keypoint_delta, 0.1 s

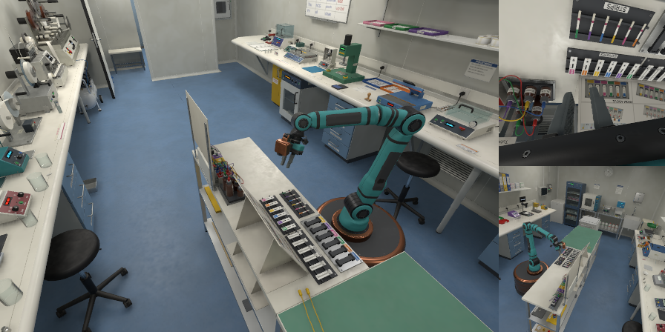R 177 772 1076, -30 90 -31, 73 1 -68, 24. Camera 981, 0 59 81, 100 1 0

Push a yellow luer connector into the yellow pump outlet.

R528496428510504497514503502
